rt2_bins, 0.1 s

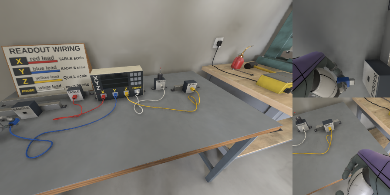R 439 -281 253, -25 56 -79, 88 -21 -43, 15, tips 17 26 107, 17 68 108, 6 44 75, -10 40 66. L 394 615 63, 83 -46 -32, 28 -15 95, 0, tips 21 -54 120, 22 -77 127, 6 -40 64, -10 -38 59. Base. Camera 205 16 382, 80 15 -58, 19 -98 0

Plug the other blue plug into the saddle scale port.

0 128 128 128 128 128 128 214 128 128 128 128 128 128 128 128 128 128 128 128 129 128 128 128 128 128 255 128 128 128 128 128 128 128 128 128 128 128 128 128 128 128
